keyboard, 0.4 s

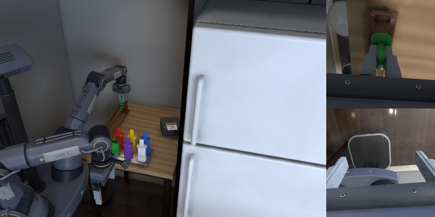R -182 783 686, 0 100 0, -21 0 -98, 110. L -252 1002 1650, 0 100 0, 97 0 -23, 11. Base. Camera 1114, 2 54 84, 100 -3 0

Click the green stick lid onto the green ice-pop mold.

L> d8 r71 s16 k1 e3 l2 x5
